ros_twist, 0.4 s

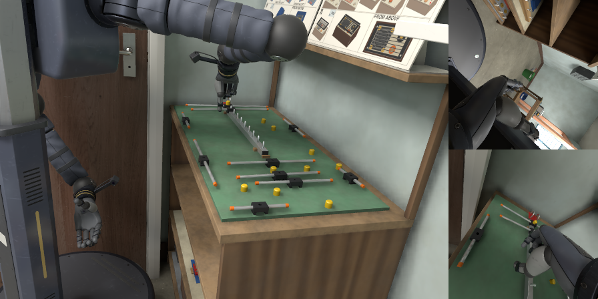R 477 -186 885, 2 0 -100, 80 60 2, 21, tips 15 22 124, 15 72 125, 6 43 74, -10 40 66, -22 39 59. L 0 -103 621, -67 -57 48, 5 61 79, 96, tips 15 12 123, 21 -106 124, 4 -106 125, -13 -107 122, -28 -104 102. Base. Camera -488 -865 1217, 77 51 -38, 58 -81 9

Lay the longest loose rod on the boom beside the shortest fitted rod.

right_twist: {linear: {x: -0.106, y: -0.061, z: 0.000}, angular: {x: 0.01, y: 0.03, z: 0.69}}
right_gripper: {position: 0.021}
right_thumb: {thumb_x: 0.000, thumb_y: 0.000, thumb_z: 0.000}
right_index: {index_x: 0.000, index_y: 0.000, index_z: 0.000}
right_middle: {middle_x: 0.000, middle_y: 0.000, middle_z: 0.000}
right_ring: {ring_x: 0.000, ring_y: 0.000, ring_z: 0.000}
right_little: {little_x: 0.000, little_y: 0.000, little_z: 0.000}
left_twist: {linear: {x: 0.000, y: 0.000, z: 0.000}, angular: {x: 0.00, y: 0.00, z: 0.00}}
left_gripper: {position: 0.096}
left_thumb: {thumb_x: 0.000, thumb_y: 0.000, thumb_z: 0.000}
left_index: {index_x: 0.000, index_y: 0.000, index_z: 0.000}
left_middle: {middle_x: 0.000, middle_y: 0.000, middle_z: 0.000}
left_ring: {ring_x: 0.000, ring_y: 0.000, ring_z: 0.000}
left_little: {little_x: 0.000, little_y: 0.000, little_z: 0.000}
cmd_vel: {linear: {x: 0.000, y: 0.000}, angular: {z: 0.000}}
